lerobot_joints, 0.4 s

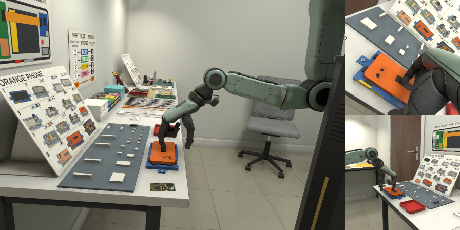R joints -57 -13 113 2 -66 -4, 276 343 48, -2 -4 -100, 50 87 -5, 42, tips 19 13 149, 19 96 150, 8 52 90, -13 48 80. Torso joints 701. Base. Camera -387 771 376, 82 -50 -27, -50 -86 8
{"j1.pos": -56.5, "j2.pos": -13.2, "j3.pos": 113.4, "j4.pos": 2.1, "j5.pos": -66.1, "j6.pos": -4.0, "grip.pos": 36, "thumb_x.pos": 19.2, "thumb_y.pos": 13.3, "thumb_z.pos": 148.7, "index_x.pos": 19.2, "index_y.pos": 96.2, "index_z.pos": 149.6, "middle_x.pos": 8.3, "middle_y.pos": 52.0, "middle_z.pos": 89.7, "ring_x.pos": -13.5, "ring_y.pos": 48.3, "ring_z.pos": 79.6, "t1.pos": 700.5, "forward.pos": 0.0, "left.pos": 0.0, "turn_left.pos": 0.0}

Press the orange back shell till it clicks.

{"j1.pos": -56.5, "j2.pos": -12.8, "j3.pos": 111.0, "j4.pos": 2.0, "j5.pos": -65.7, "j6.pos": -4.0, "grip.pos": 37, "thumb_x.pos": 19.2, "thumb_y.pos": 13.5, "thumb_z.pos": 148.7, "index_x.pos": 19.2, "index_y.pos": 99.7, "index_z.pos": 150.3, "middle_x.pos": 8.3, "middle_y.pos": 52.3, "middle_z.pos": 89.1, "ring_x.pos": -13.5, "ring_y.pos": 48.3, "ring_z.pos": 79.4, "t1.pos": 699.4, "forward.pos": 0.0, "left.pos": 0.0, "turn_left.pos": 0.0}
